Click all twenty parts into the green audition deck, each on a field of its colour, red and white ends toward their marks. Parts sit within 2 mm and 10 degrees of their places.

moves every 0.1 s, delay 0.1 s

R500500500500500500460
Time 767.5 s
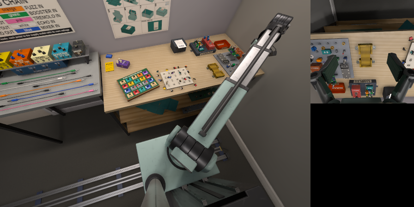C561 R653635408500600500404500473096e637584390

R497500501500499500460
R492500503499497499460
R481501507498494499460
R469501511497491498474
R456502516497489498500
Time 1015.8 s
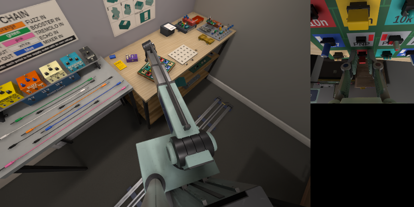C561 R508685433542586472555501583021e491634425

R504468508507504503500
R514468515512508505500
R525472522516510507500
R536481531519512507500
R544489537520512508507
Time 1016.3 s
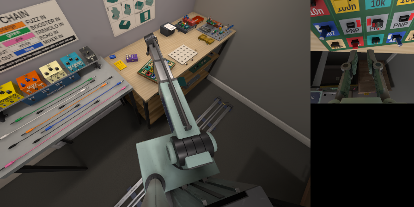C561 R513673439534592482563492578021e501620425

R548495541520512508500
R551498543520512508500
R551500544520512508500
R551500544520512508500
R551500544521512508500
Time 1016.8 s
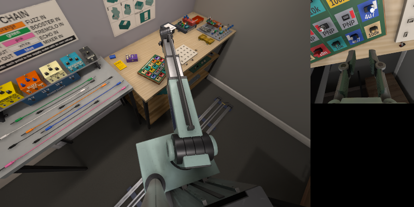C561 R534671456521598504577480561028e526617429

R551500543521512508500
R551501543521512508500
R551501543520512508500
R551501543520512508500
R551501543520512508500
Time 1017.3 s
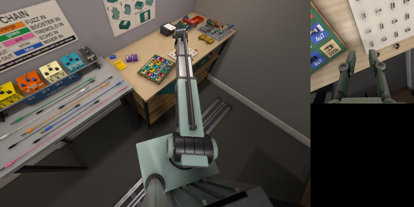C561 R555672475512595530589476539028e548619433

R551501544521512508500
R550501544521512508500
R550501544521512508500
R550503543520512508500
R550507543520512508500
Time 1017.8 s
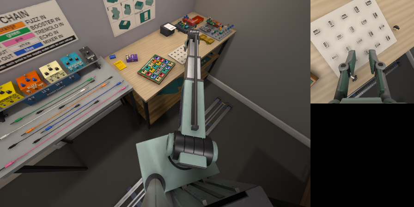C561 R577672493509583555597479516028e569625438

R550512544520512508500
R549520543520512508500
R547526541521512508500
R541530535520512508500
R533530529520512507500
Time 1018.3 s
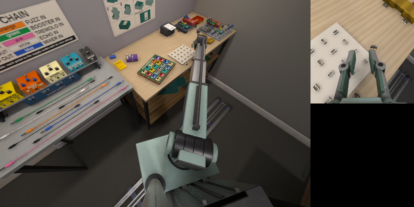C561 R597679512511565575599490494028e585642445

R524526521516510506500
R515519514512507504500
R508510507507504503500
hold
hold
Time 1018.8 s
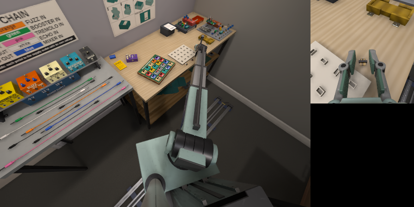C561 R606688519516551585598500481028e589655447

hold
R499507500500501500500
R499513500
R499516500501501499500
R500514500
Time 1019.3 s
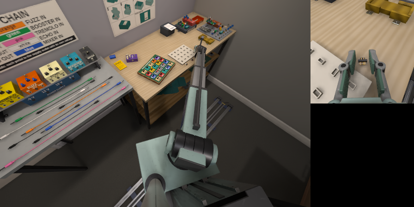C561 R606691519517550585598500480028e589658447

R500509500
hold
hold
R500500500499500500472
hold
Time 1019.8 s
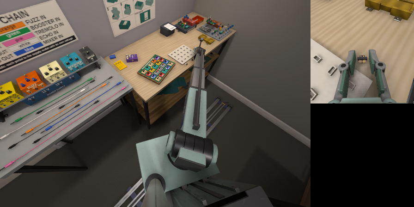C561 R606693519518550585598500480027e588660447

hold
hold
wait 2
R500495500
R499487499
R496475498497498499500
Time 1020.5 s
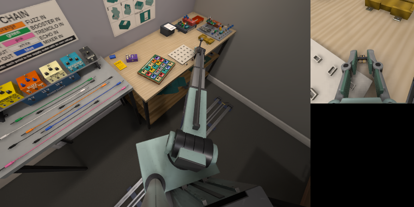C561 R606693519518550585598499480021e588659447

R491466496494496497500
R481462492489493495500
R471464487485491494500
R458472481482489493500
R450481476481489492500
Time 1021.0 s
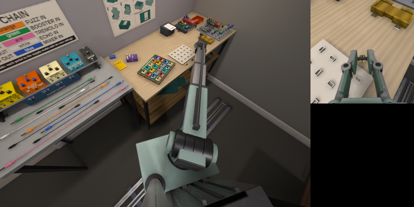C561 R599679516514560579599492489021e582640447

R444489474481488492500
R441494473481488492500
R440497473481489493500
R440499473481489493500
R440499473481489493500
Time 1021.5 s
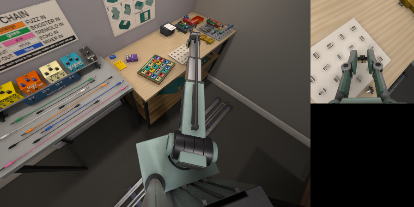C561 R575675505510578561598480509021e562628445

R440499473481488492500
R440499473481488492500
R440499473480489492500
R439499473480489493500
R439500473481489493500
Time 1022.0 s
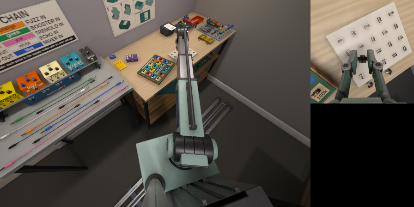C561 R549674493512591539591475532021e539622446

R439500473481488492500
R439500473481489492500
R439499474481489492500
R439499473481489493500
R439500473481489493500
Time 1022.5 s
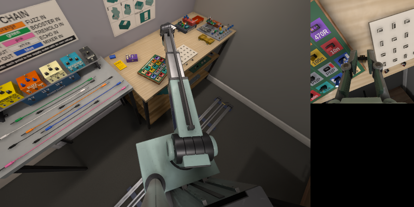C561 R523674482519597515581476553021e513619448

R439500473480489492500
R439502474480489492500
R441503474481489492500
R446509476481489493500
R453514479481489493500
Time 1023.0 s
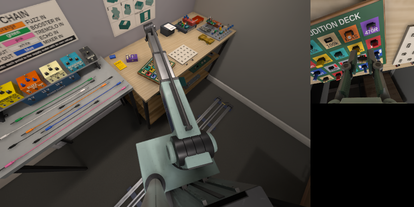C561 R498675470529595492569485571021e485621451

R463521485481489493500
R473524489482489493500
R484521494486492495500
R492515497491495496500
R497508499495497498500
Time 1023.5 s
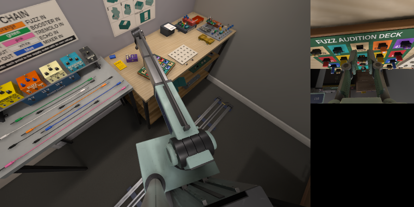C561 R484683465541588474557498582021e469633456

hold
hold
hold
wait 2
R500504500
R500507500501500501500
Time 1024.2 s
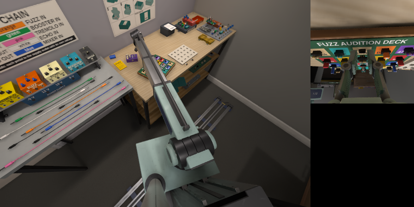C561 R484684465542586472555500584021e468634457

R500509501
R500508500
R500505500
hold
hold
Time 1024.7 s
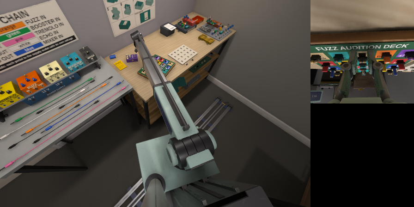C561 R484687465542587473555500584021e468636456

R500501500500500500510
R500500500500500500506
hold
R501499499
R509493495
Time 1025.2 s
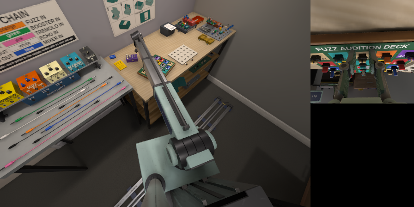C561 R484687465541587473555500584027e468636456

R515487490
R515489490
hold
hold
hold
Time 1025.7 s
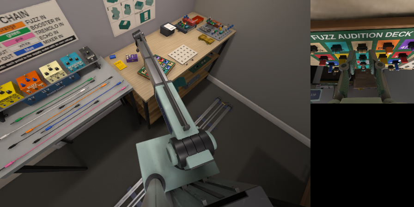C561 R488684462541587473555500584027e472633453

R500500500500501500473
hold
hold
hold
hold
hold
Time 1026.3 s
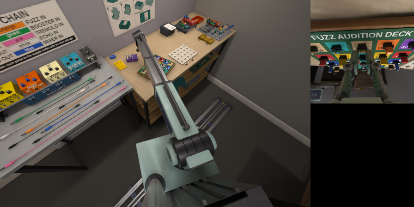C561 R488684462541587473556500583015e473633454

R501504500
R501510500
R501513500
hold
R501509500
R501505500
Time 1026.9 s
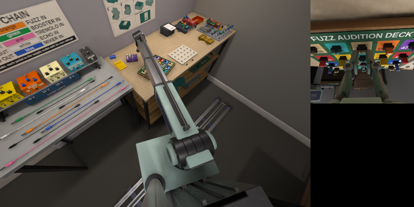C561 R488685463541587473556499583015e472634454

R500501500
R500499500
R500498500
hold
hold
hold
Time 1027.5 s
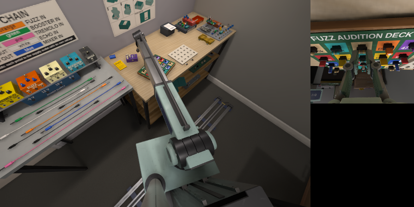C561 R488684462541587473556500583015e473633453

hold
R500497500
R500496500
hold
R501496500
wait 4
R500499500500500499510
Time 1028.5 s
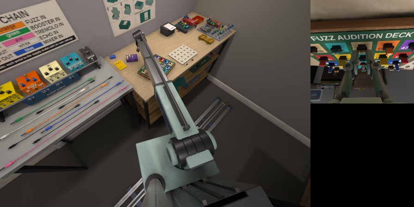C561 R488684462541587473556500583015e473633453

R500500500500500499508
hold
R500500500
hold
R499501500
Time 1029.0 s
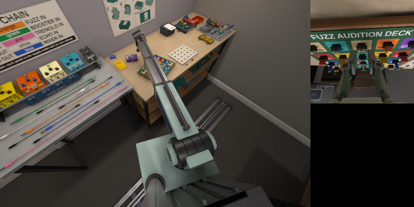C561 R488684462542587473556499583023e473633454

R499495500
R499490501500500501500
R501483504502500503500
R507479507504501507500
R518481512508501511500
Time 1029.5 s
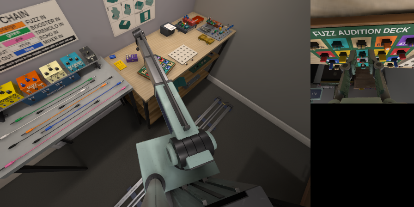C561 R489679463539588474556499583023e474628454

R529488518511502515500
R540494524513502517500
R547498529513503519477
R546503528513503519500
R540506525513503518500
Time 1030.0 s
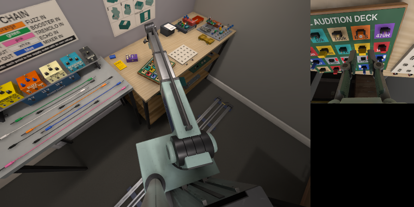C561 R504676473515598489559500581023e500621454

R529507517511502514500
R520506511508502511500
R511504506505501506500
hold
hold
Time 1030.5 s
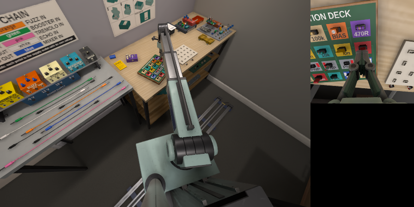C561 R513679478500600500561500580000e515622453

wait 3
R500501500
R500502500
hold
R500502500
hold
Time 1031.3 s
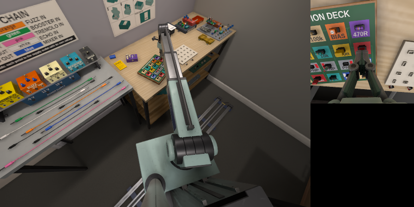C561 R513679478500600501561499579000e515622453

hold
hold
R500503500
R500506500499499501500
R500508500
R500508500
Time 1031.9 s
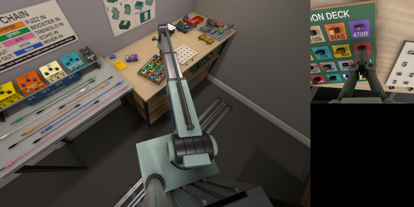C561 R513681478500600500560500580000e516624453

R500510500500500500500
R500513500
R500517500
R500522500
R500523500
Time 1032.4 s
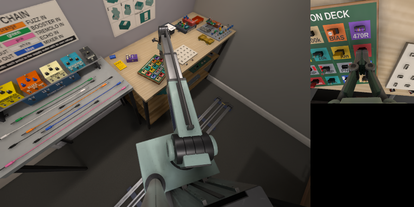C561 R513682479499600501560500580000e516626454

R500524500
hold
R500522500
R500513500
R500504500
R500502500
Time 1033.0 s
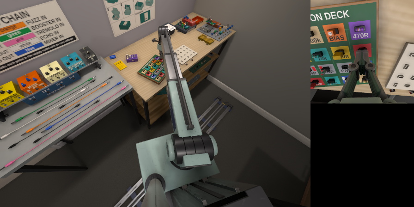C561 R513682479499600501560500580000e516625454

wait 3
R500501500
R500500500
R500497500
R500493500
R500488496
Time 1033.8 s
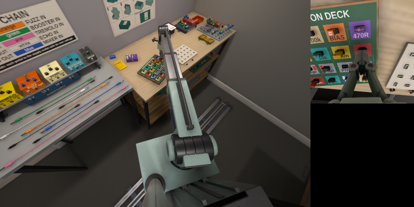C561 R513681478500600500560500580000e516624453

R501485491
R503488481
R505492470
R507496458
R509499448
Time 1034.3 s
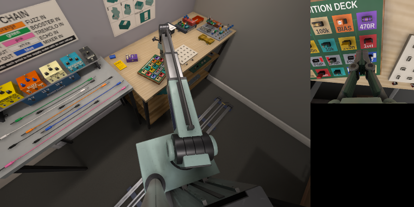C561 R514677469500600500560500580000e517620444

R509501444
R509503444
R508507450
R507510458
R505511470
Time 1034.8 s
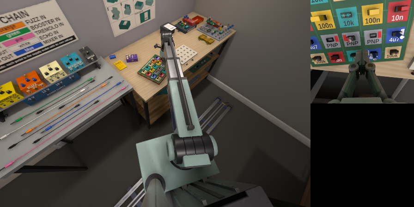C561 R518678447499600500560500580000e521622422

R503509481
R502506490
hold
hold
hold
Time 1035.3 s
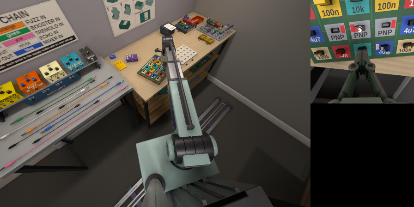C561 R519681442500600500560500580000e521624417

R500504500
R500507500500501499500
R500508500
R499507500
R499509500500500500500
R500512500
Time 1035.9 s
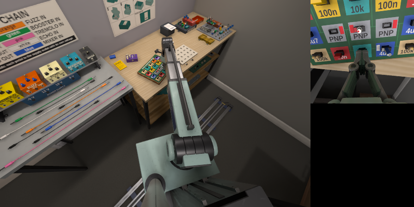C561 R519683442500600500561500579000e521626417

R500510500
hold
R500506501
R500503501
R500502500
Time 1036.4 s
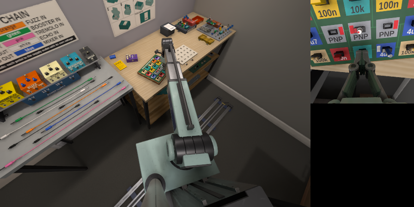C561 R519684442500600500561500579000e521626417

hold
R500502500
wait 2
R500501500
R500500500
R500497500
R501492501
R503484502500501500500
R508478505500503500500
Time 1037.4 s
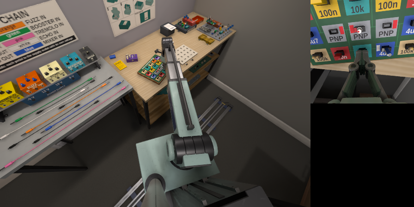C561 R519681442500600500561500579000e521624417

R517479510500506500500
R528484516500509499500
R539491523501510499500
R548495527501510499530
R553499530501511499500
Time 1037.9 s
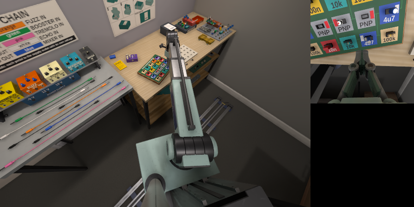C561 R531675449501600500570499572000e531619424

R555500531500511499500
R555500532500510499500
R556500532500510499500
R556500532501510499500
R556502532501511499500
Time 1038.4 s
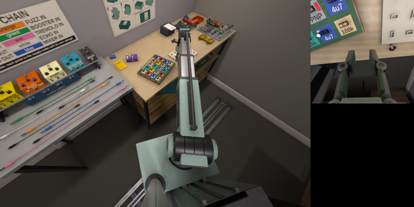C561 R555675462502600500580498560030e551619437

R556505532501510499500
R556509532501510499500
R554516531501510499500
R552522530501511499500
R545527526500510499500
